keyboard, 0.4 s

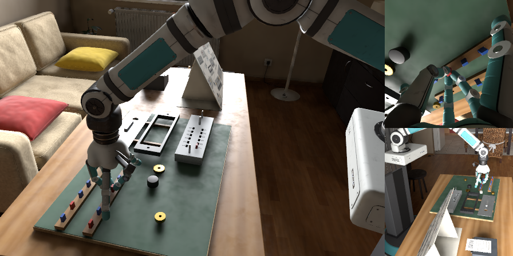R -180 549 582, 0 100 0, -98 0 21, 3, tips 0 -9 146, 106 -35 134, 6 8 148, -6 8 147, -101 -33 139. Base. Camera 591, 3 53 85, 100 -5 0

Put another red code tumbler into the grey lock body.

> d1 r37 w1 x3 index -7 2 5 middle 1 1 1 ring 0 -1 -1 little 2 0 2
